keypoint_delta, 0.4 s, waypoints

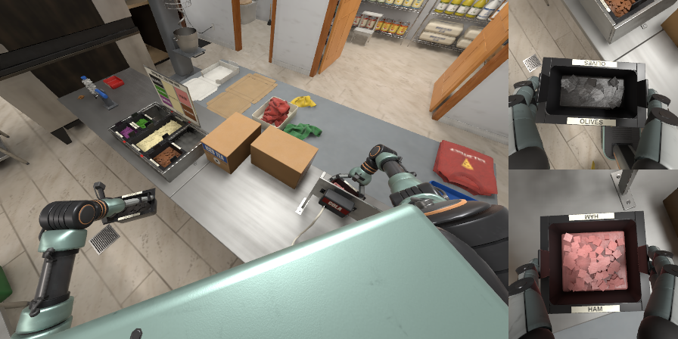R 432 747 365, -39 88 -29, -60 0 80, 126, tips 0 -82 140, 12 81 141, -12 82 141. L -472 599 244, -15 87 48, 96 0 30, 126, tips 0 83 140, 12 -81 142, -12 -82 141. Base. Camera 1689, 0 83 55, 100 0 0

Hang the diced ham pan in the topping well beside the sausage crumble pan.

R499463514498498497500500498t500522507i500483506m500482507 L504499508501499500501499502t500478508i500516506m500519508 B500500500
